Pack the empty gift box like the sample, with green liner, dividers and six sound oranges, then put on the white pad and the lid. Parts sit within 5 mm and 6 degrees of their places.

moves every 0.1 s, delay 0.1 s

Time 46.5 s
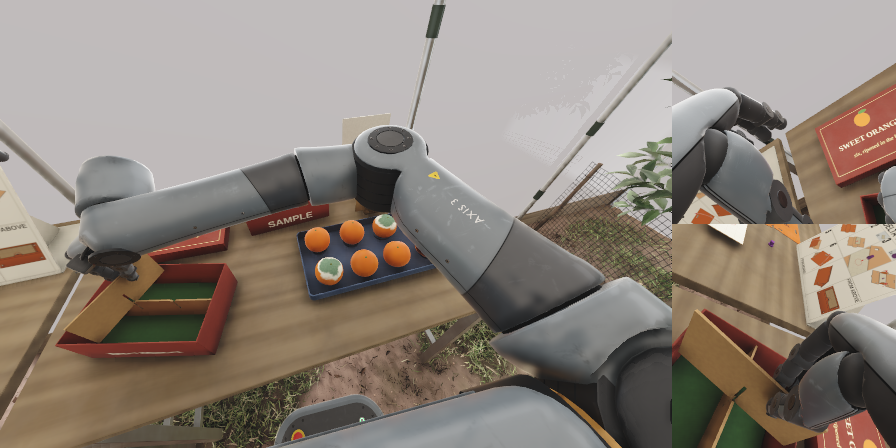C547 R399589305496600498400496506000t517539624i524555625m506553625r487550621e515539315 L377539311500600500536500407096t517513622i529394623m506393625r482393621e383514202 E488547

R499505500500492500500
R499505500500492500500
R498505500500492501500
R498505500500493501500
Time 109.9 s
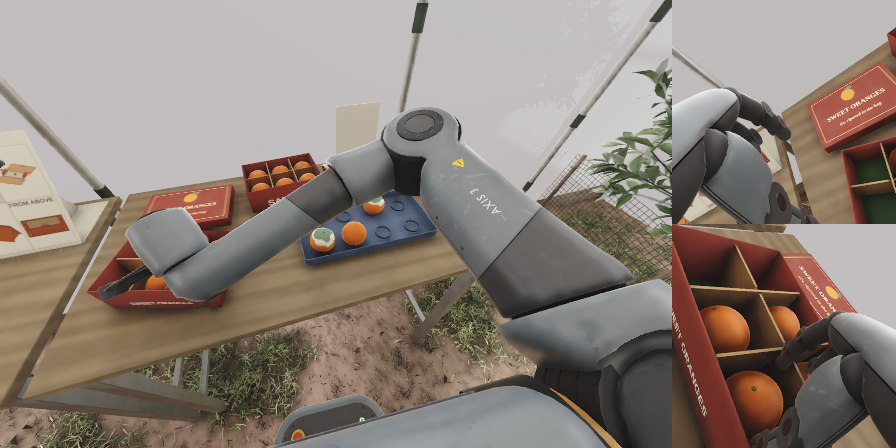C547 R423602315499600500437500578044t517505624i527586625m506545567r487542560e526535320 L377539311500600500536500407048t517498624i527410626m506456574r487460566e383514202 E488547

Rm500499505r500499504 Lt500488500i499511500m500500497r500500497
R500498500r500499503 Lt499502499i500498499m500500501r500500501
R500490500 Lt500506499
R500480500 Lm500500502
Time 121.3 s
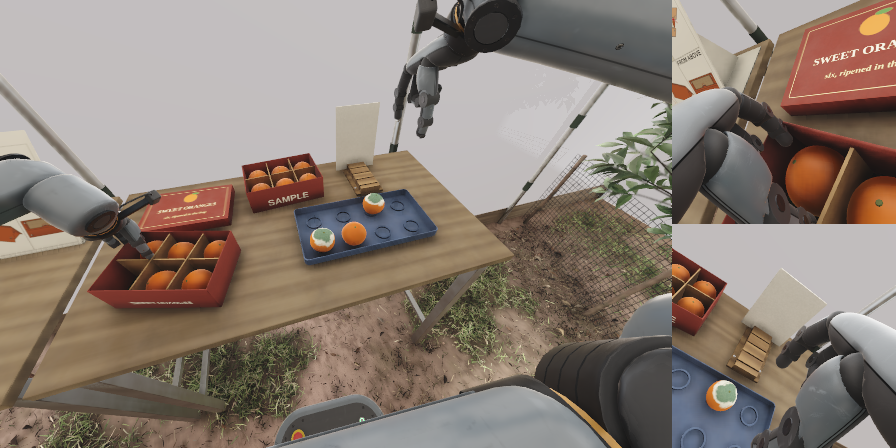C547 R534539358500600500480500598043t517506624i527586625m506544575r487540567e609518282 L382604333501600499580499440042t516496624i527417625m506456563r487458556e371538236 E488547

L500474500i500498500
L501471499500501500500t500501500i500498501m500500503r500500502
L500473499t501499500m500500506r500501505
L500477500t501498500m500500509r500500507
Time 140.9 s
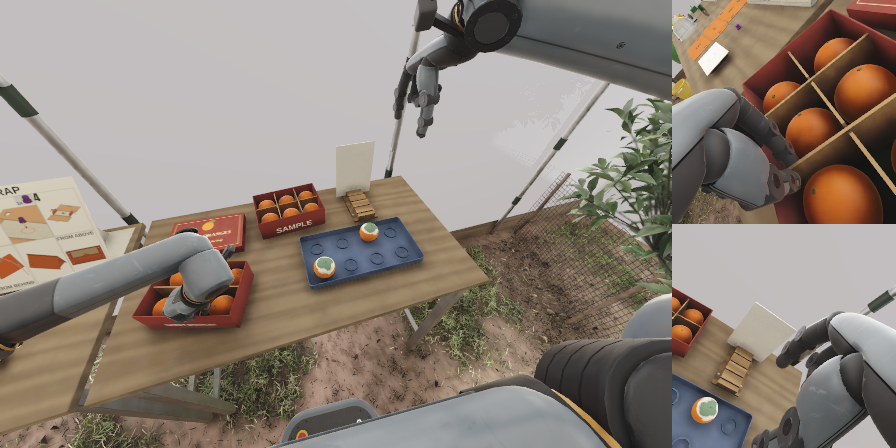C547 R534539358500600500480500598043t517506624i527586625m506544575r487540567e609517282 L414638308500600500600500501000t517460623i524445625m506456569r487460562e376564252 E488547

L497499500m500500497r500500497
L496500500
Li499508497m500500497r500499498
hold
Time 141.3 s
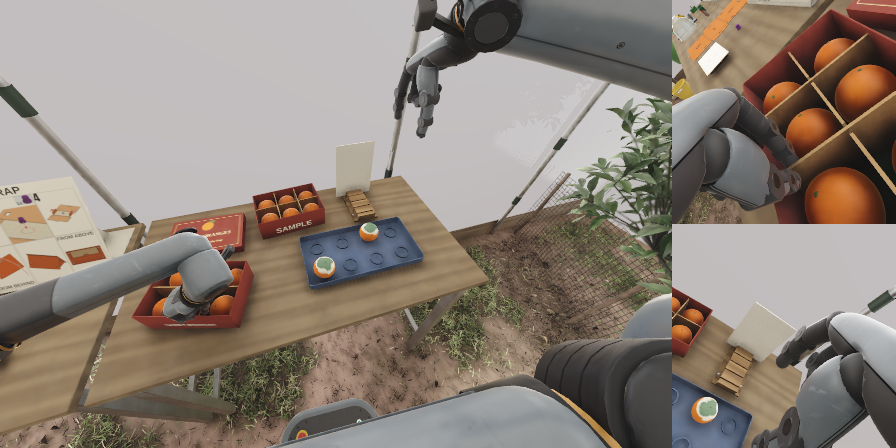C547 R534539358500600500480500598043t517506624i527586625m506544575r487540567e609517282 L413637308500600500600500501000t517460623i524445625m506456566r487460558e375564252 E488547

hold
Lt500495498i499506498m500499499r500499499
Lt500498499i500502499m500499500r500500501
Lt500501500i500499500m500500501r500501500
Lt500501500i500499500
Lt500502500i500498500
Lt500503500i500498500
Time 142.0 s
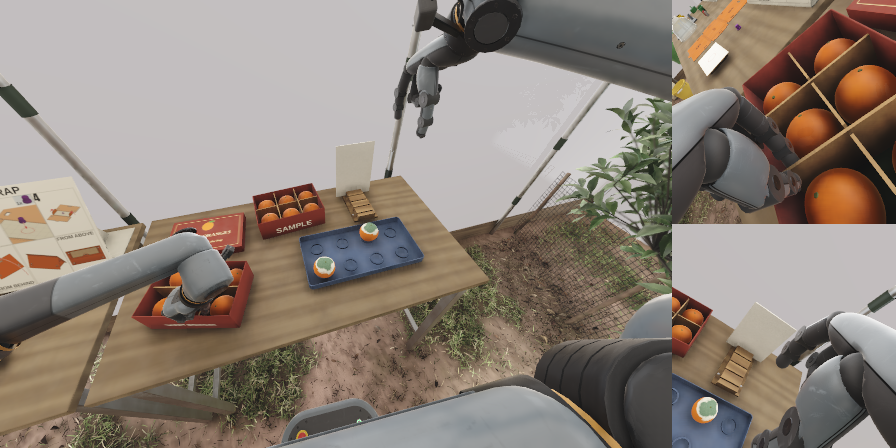C547 R534539358500600500480500598043t517506624i527586625m506544575r487540567e609517282 L413637308500600500600500501000t517461623i524443625m506456565r487459557e375563252 E488547

Lt500507500i500494500m500500501r500500502
Lt500508500i500494500m500501505r500500505
Lt500507500m500501507r500501506
Li500497500m500500506r500500506
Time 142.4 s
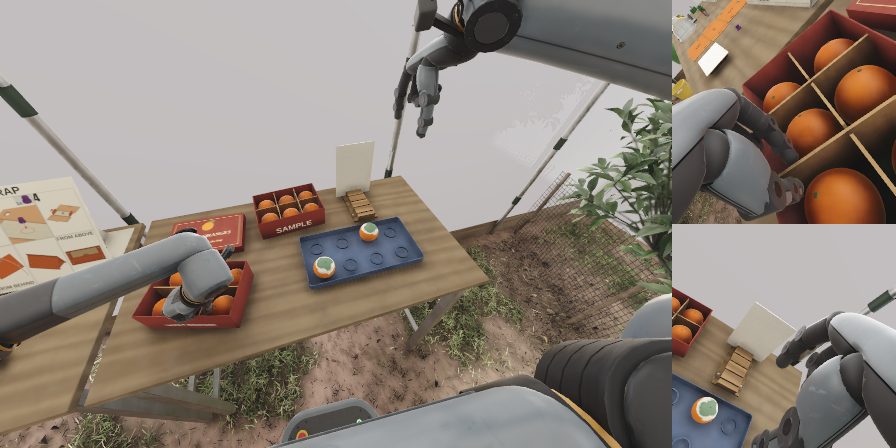C547 R534539358500600500480500598043t517506624i527586625m506544575r487540567e609517282 L413637308500600500600500501004t517468623i525438625m506457568r487460560e375563252 E488547

L500498500m500499505r500500504
L500490500r500499503
L500479499
L501468498m500500501r500500501
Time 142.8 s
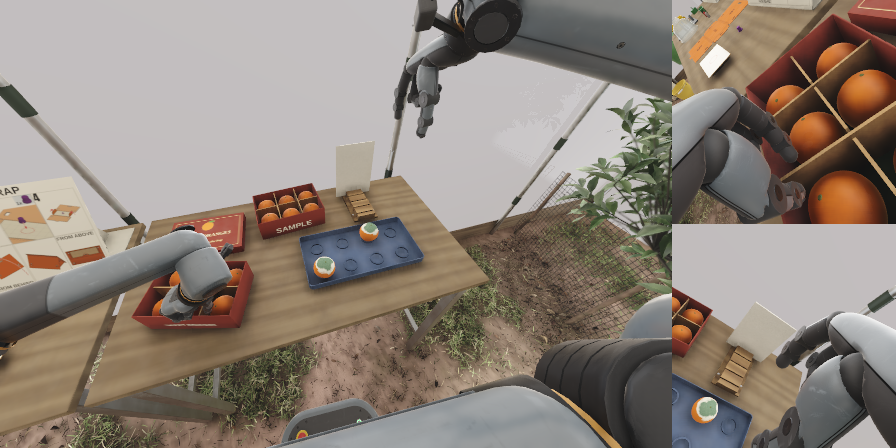C547 R534539358500600500480500598043t517506624i527586625m506544575r487540567e609517282 L413634308500600499600500501008t517471623i525436625m506456574r487460566e375563252 E488547

L502461496e496473500
L503456493e496463500
Re500500500 L504454491e497461497
L504462491e499467497
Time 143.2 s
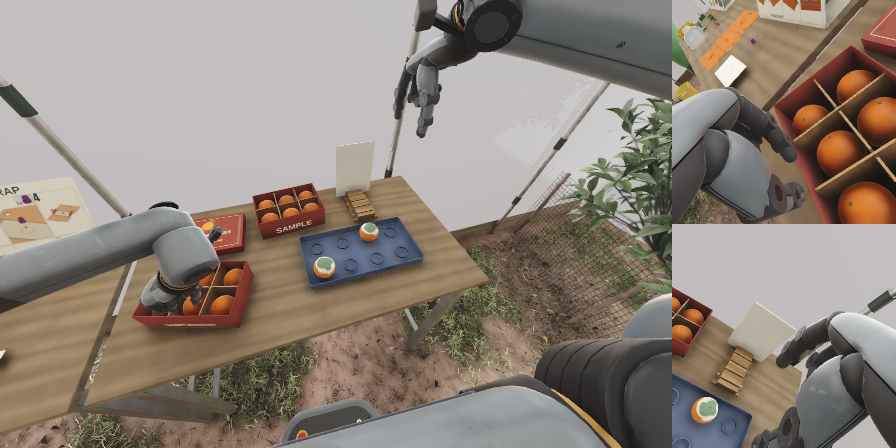C547 R534539358500600500480500598043t517506624i527586625m506544575r487540567e609517282 L414617306500600500600500500008t517471623i525436625m506456575r487460566e373552251 E488547

L503473493e499477496
L501486496e500488498
L500496499
hold
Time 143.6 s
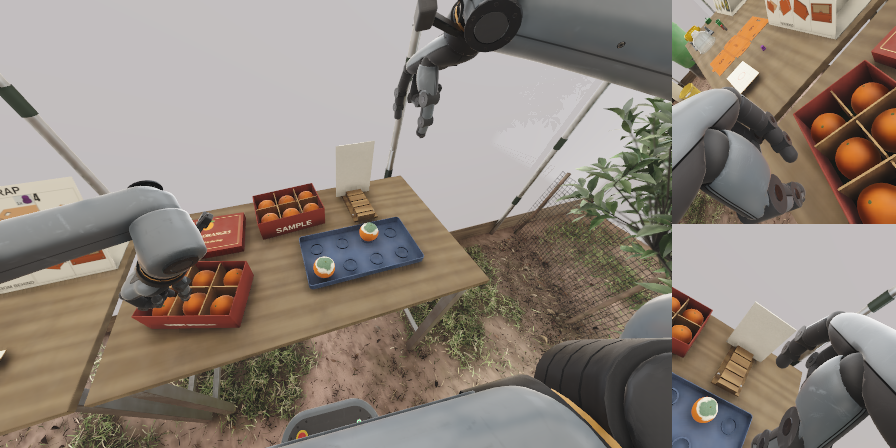C547 R534539358500600500480500598043t517506624i527586625m506544575r487540567e609517282 L415607303500600500600500501008t517471623i525436625m506456575r487460566e373541250 E488547

hold
B500500499
B498500492
B496500478
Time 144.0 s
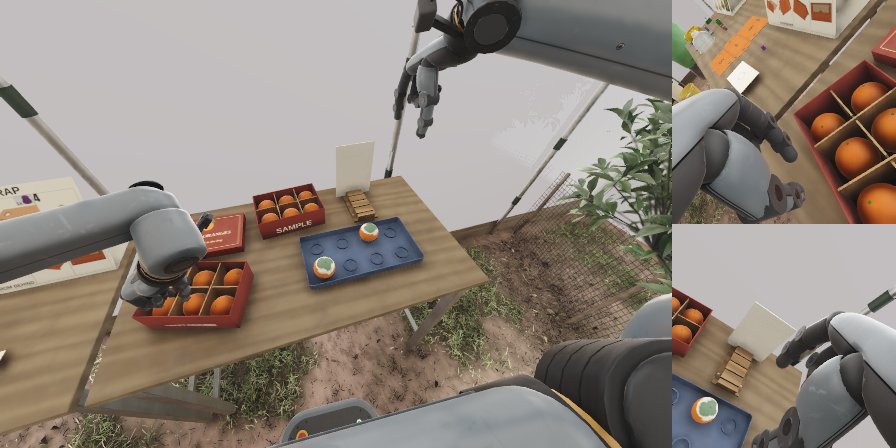C547 R534539358500600500480500598043t517506624i527586625m506544575r487540567e609517282 L415607303500600499600500501008t517471623i525436625m506456575r487460566e373541250 E488547

L501499500 B493500462
R503499498 B490500448
L503499500 B488501438
R503500498 B487501431
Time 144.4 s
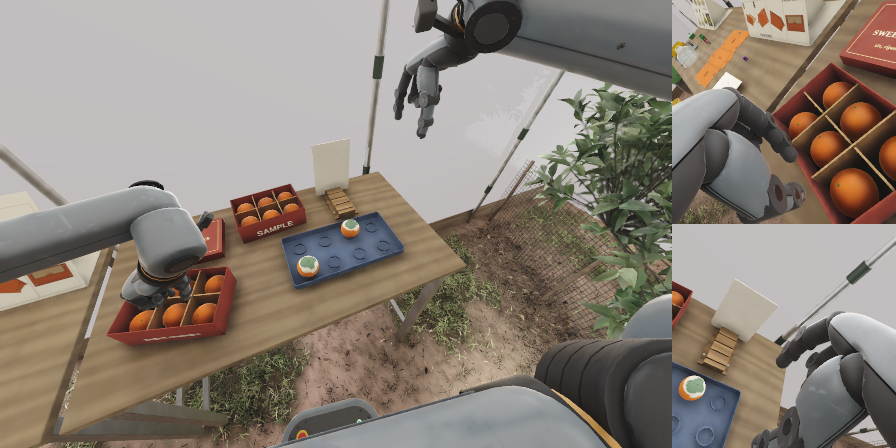C547 R534539358500600500480500598043t517506624i527586625m506544575r487540567e608517285 L415607303500600499600500501008t517471623i525436625m506456575r487460566e373541248 E488547

R502500499 B487501428
B487501429
B487501432
B488501440
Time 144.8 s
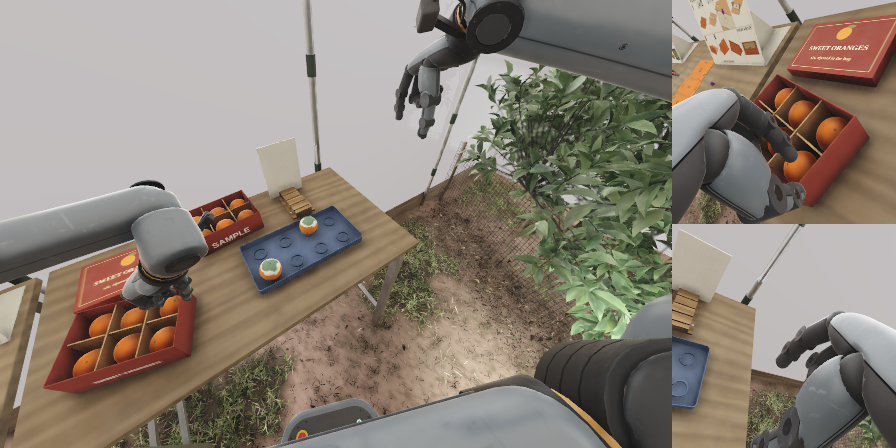C547 R534539358500600500480500598043t517506624i527586625m506544575r487540567e608517285 L415607304500600499600500501008t517471623i525436625m506456575r487460566e372541248 E488547

B490501451
R498500500 B493500464
B496500479
L498501500 B500500493
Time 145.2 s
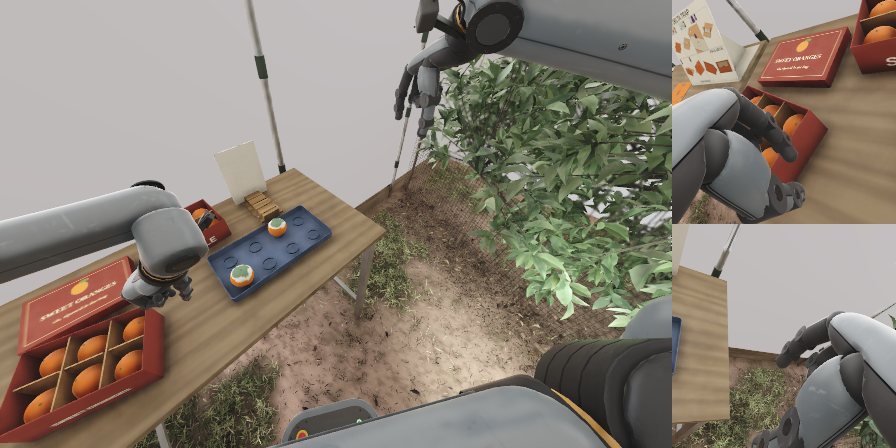C547 R534539358500600500480500598043t517506624i527586625m506544575r487540567e608517283 L415607304500600500600500501008t517471623i525436625m506456575r487460566e372541250 E488547

R496500502 L497501500 B510500501
B525500502
R499501504 B538500501
B548500501
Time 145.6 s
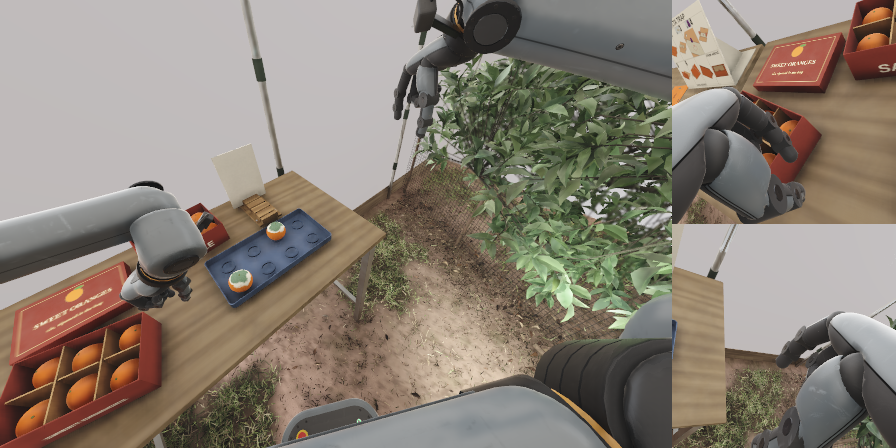C546 R534538359500600501480499598043t517506624i527586625m506544575r487540567e610517282 L415607304500600500600500501008t517471623i525436625m506456575r487460566e373541250 E488547

B555500501
B557500501
B553500501
B544500501
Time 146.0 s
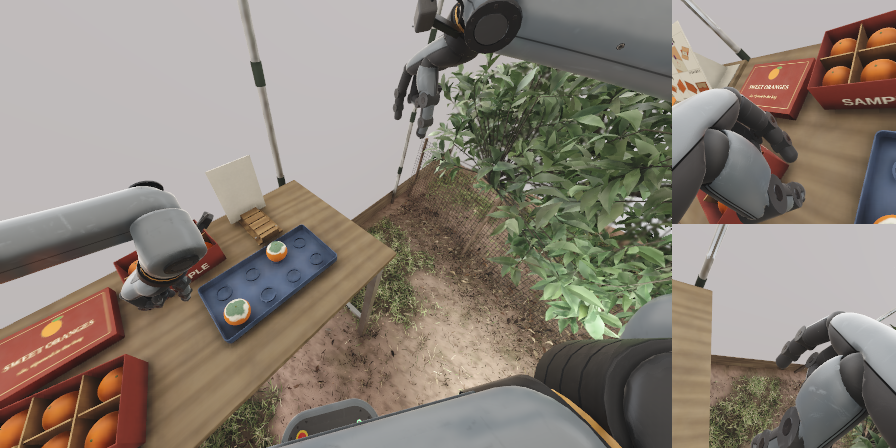C547 R534539358500600500480500598043t517506624i527586625m506544575r487540567e609517281 L415607303500600499600500501008t517471623i525436625m506456575r487460566e373541249 E488547

B533500500
B519500500
hold
hold
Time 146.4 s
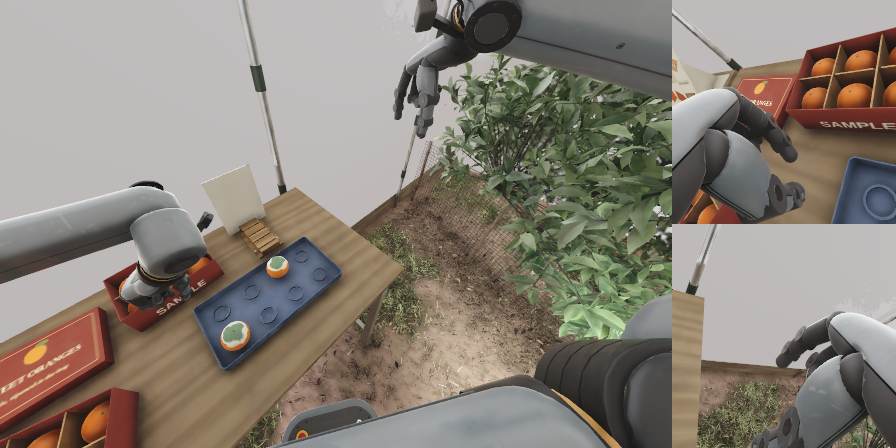C547 R534540358500600499480501598043t517506624i527587625m506544575r487540567e610517280 L415608303500600499600500501008t517471623i525436625m506456575r487460566e373541249 E488547

hold
hold
hold
hold
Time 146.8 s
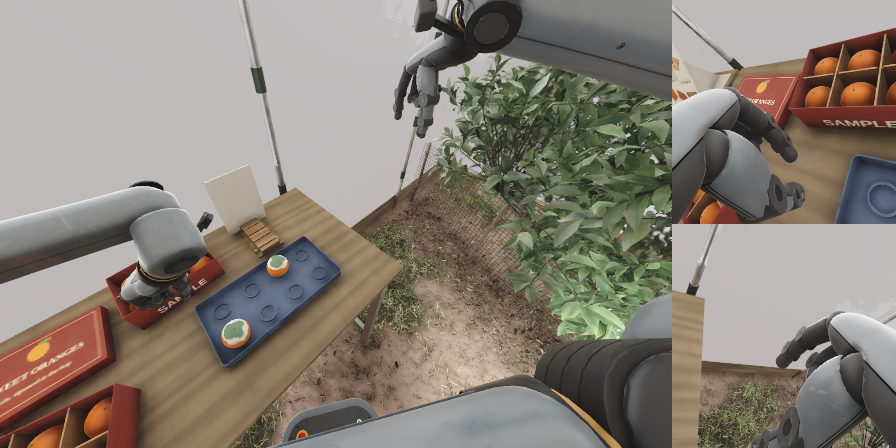C547 R534539358500600500480500598043t517506624i527586625m506544575r487540567e609517282 L415607304500600500600500501008t517471623i525436625m506456575r487460566e373541251 E488547

hold
hold
hold
hold
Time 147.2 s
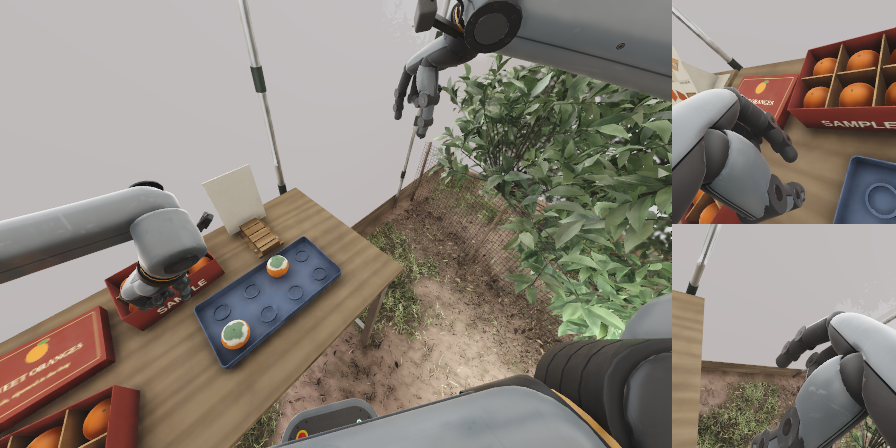C547 R534539358500600500480500598043t517506624i527586625m506544575r487540567e609517282 L415607303500600499600500501008t517471623i525436625m506456575r487460566e373541250 E488547

E506500
E526501
E557501
E591502
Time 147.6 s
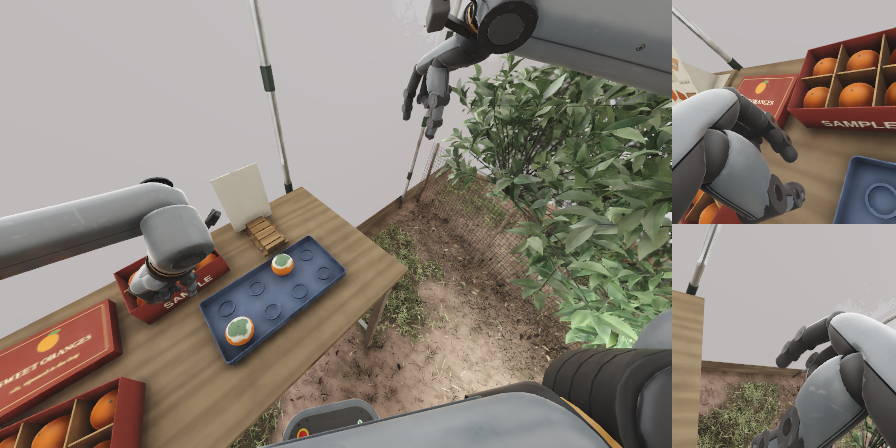C547 R541539356500600500486500599043t517506624i527586625m506544575r487540567e612517275 L419607308500600499600500495008t517471623i525436625m506456575r487460566e374541257 E492547

E619502
E637503
E641503
E630502
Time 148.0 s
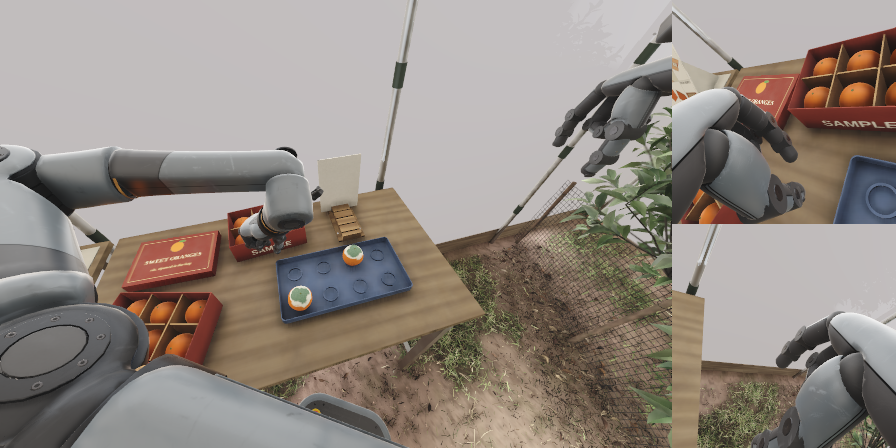C547 R589539327500600500528500596043t517506624i527586625m506544575r487540567e620517224 L458607334500600499589500454008t517471623i525436625m506456575r487460566e396541306 E516547

E607502
E573501
hold
hold
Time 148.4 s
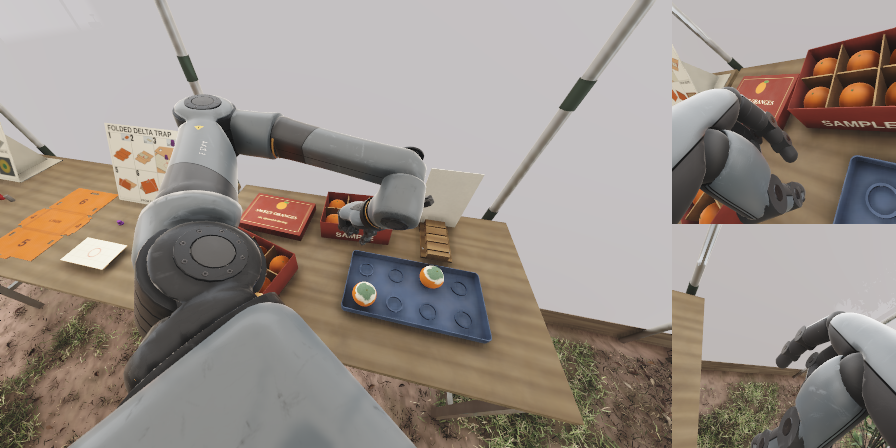C548 R625539269500600500572500569043t517506624i527586625m506544575r487540567e601517164 L515607340500600499554500416008t517471623i525436625m506456575r487460566e448541347 E546548

hold
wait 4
Lt500502501i500498501m500500501
Lt500510502i501488503m500499512r500501505
Lt500524502i502475502m500485534r500497526
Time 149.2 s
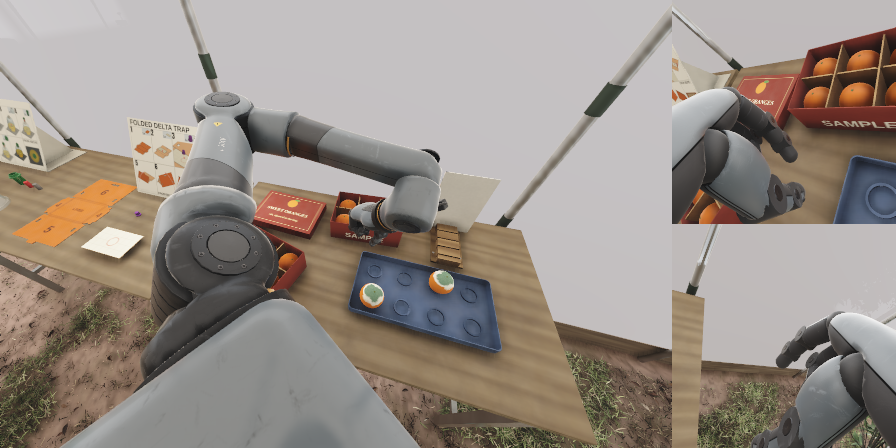C548 R626539265500600500574500567043t517506624i527586625m506544575r487540567e598517161 L519607339500600499551500414009t517472623i525435625m506456575r487460566e452541349 E548548

Lt500533499i503465498m500463545r498471550
Lt500532497i503473497m500442536r496443548
Li502482496m500457517r495442528
Lm500471503r497465507
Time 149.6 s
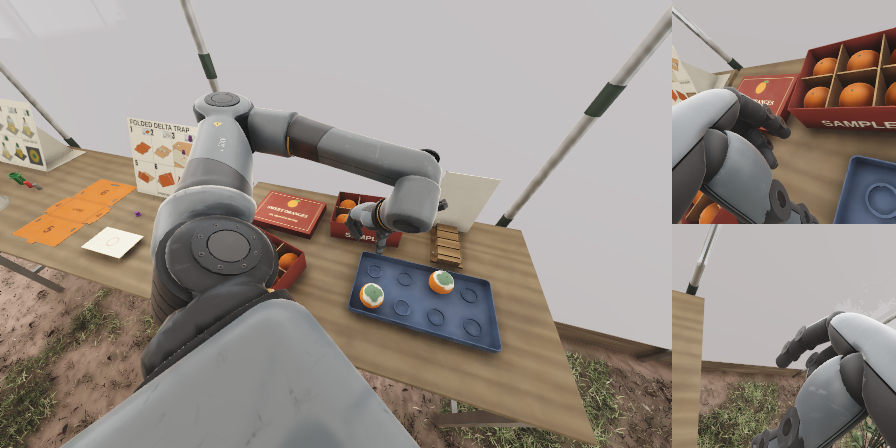C548 R626539265500600500574500567043t517506624i527586625m506544575r487540567e598517161 L519607339500600499551500414074t517503624i528401625m506423622r486436616e452541349 E548548

Lm500488499r499484498
Lr499490498
hold
L500501499499500500500m500499500
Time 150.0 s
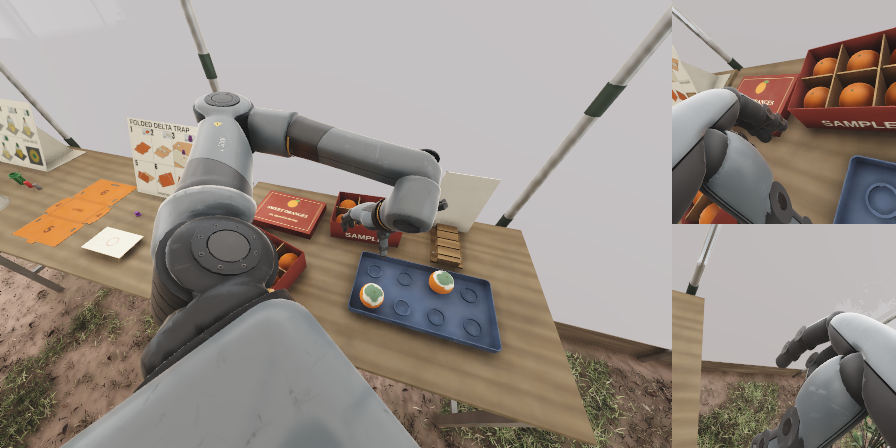C548 R626539265500600500574500567043t517506624i527586625m506544575r487540567e598517161 L519607339500600499551500414096t517512622i529396624m506394625r482397621e452541349 E548548

L501502496498499499500
L503504493495497497500
L505506489492496495500
L507507485490494494500e500498500
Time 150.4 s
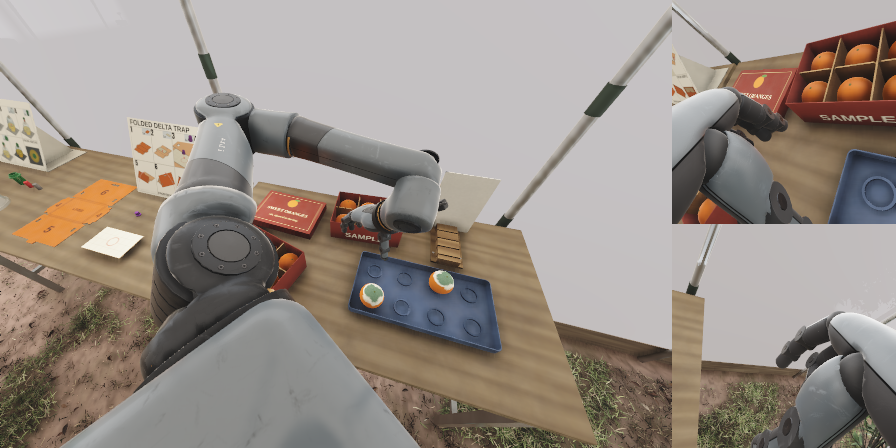C548 R626539265500600500574500567043t517506624i527586625m506544575r487540567e598517161 L519608338501600497552497415096t517513622i529396624m506393625r482393621e452541349 E548548

L510508481488492493500e501498501
L512508478485489492500e502501500
L515507474482487491500e501502500
L518504471480484490500e501502500
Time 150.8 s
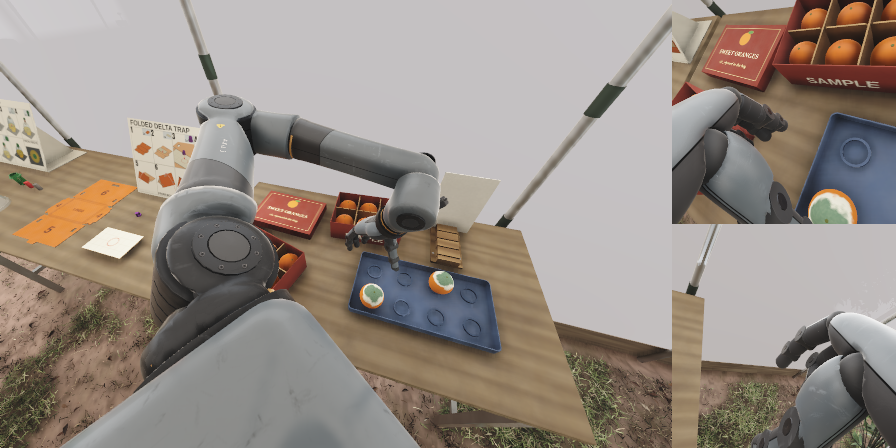C548 R626539265500600500574500567043t517506624i527586625m506544575r487540567e598517161 L524612329514597479561475425096t517513622i529396624m506393625r482393621e452541349 E548548

L521501469477479489500e501502499
L525497468475475489500e498502500
L530491470473472490500e499504500
L535486473472468491500e501503500
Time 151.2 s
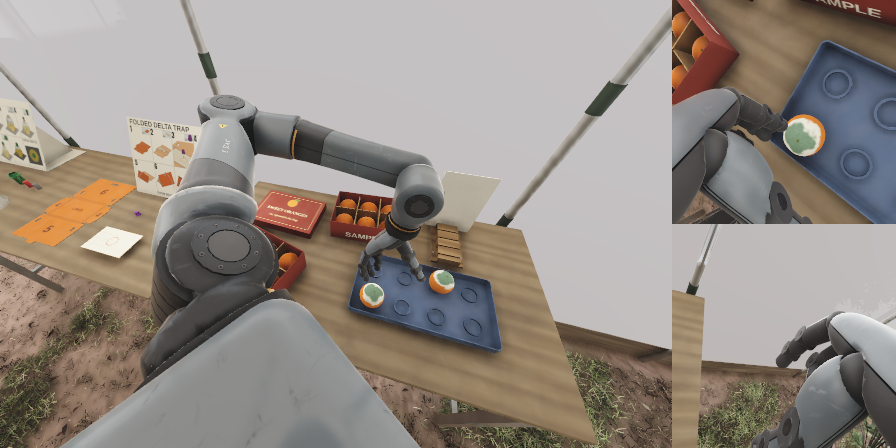C548 R626539265500600500574500567043t517506624i527586625m506544575r487540567e598517161 L534611315538582457573445459096t517513622i529397624m506393625r482393621e452542349 E548548

L540481479470463493500e501504500
L545476489468459494500e501503499
L548473500467456496500e499502500
Re499498500 L550471513465453498500e500503500
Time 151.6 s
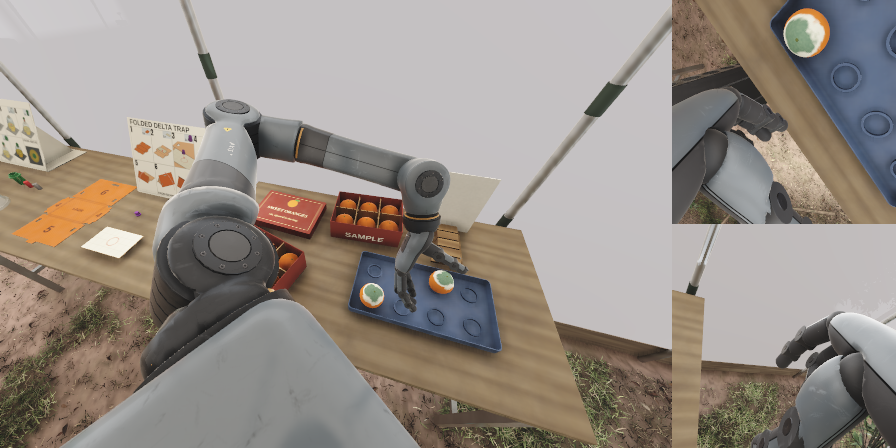C548 R626539265500600500574500567043t517506624i527586625m506544575r487540567e598517161 L552603306570556456570434528096t517513622i529397624m506393625r482393621e453544349 E548548

L556467527464451498500e502505501
Re501503500 L564458540465450495500e508504502
L567449547468452492500e513503503
Re500500500 L563447553470455491500e517502503
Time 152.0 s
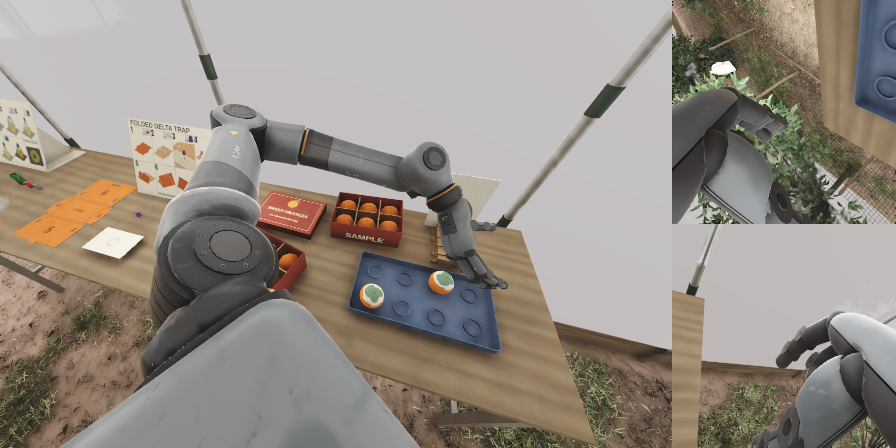C548 R626539265500600500574500567043t517506624i527586625m506544575r487540567e599517161 L578588317592539492522466591096t517513622i529396624m506393625r482393621e456545350 E548548

L556448558469456491500e519501503
L545453563468457492500
L534460565467457493500
L525469564466459494500
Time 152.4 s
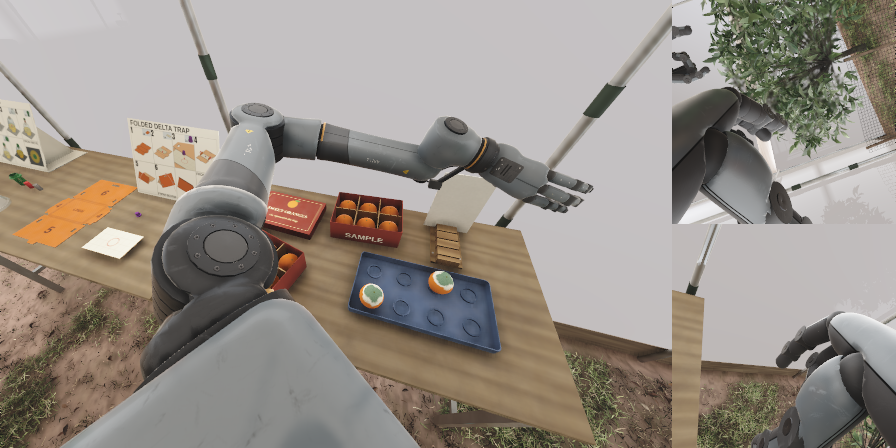C548 R626539265500600500574500567043t517506624i527586625m506544575r487540567e598517161 L600569340588536531464506593096t517513622i529397624m506393625r482393621e464546351 E548548

L517478562465460495500e519500501
L509488557465461497500e519501500
L502497549466463498500e519500499
L497502542468465499500
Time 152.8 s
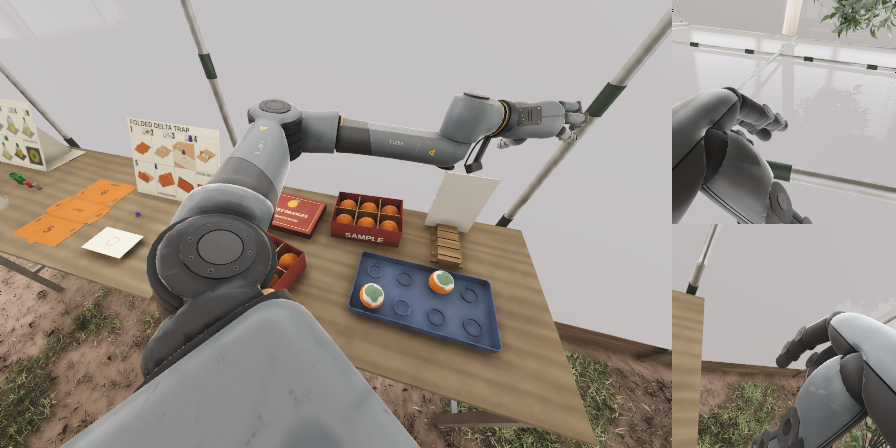C548 R626539265500600500575500567043t517506624i527586625m506544575r487540567e598517161 L609558368563555555422547542096t517513622i529396624m506393625r482393621e473544351 E548548

L492508534470467500500
L489513525471469501500
L488515517473470502500
Re499500500 L487516510476473503500e516495497
